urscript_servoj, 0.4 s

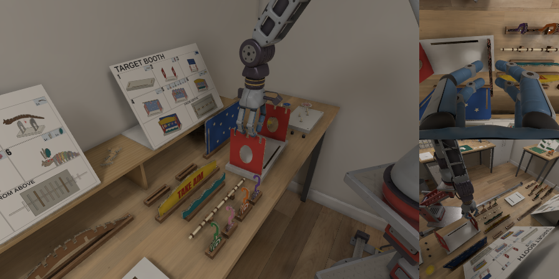R joints 58 28 120 2 33 -99, 487 -391 980, 0 2 -100, 76 64 2, 20, tips 19 -18 146, 18 19 146, -18 19 146, -18 -17 146. Torso joints 495. Base. Camera 783 239 1387, -20 -81 -55, -97 25 -2
servoj([1.0094, 0.4950, 2.0900, 0.0303, 0.5749, -1.7347])
rq_move(214)
set_thumb([0.019, -0.018, 0.146])
set_index([0.018, 0.019, 0.146])
set_middle([-0.018, 0.019, 0.146])
set_ring([-0.018, -0.017, 0.146])
set_torso([0.495])
set_base([0.000, 0.000, 0.0000])

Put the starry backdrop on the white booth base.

servoj([1.0234, 0.4899, 1.9913, 0.0229, 0.6705, -1.2637])
set_thumb([0.019, -0.019, 0.146])
set_index([0.018, 0.019, 0.147])
set_middle([-0.018, 0.018, 0.147])
set_ring([-0.018, -0.018, 0.147])
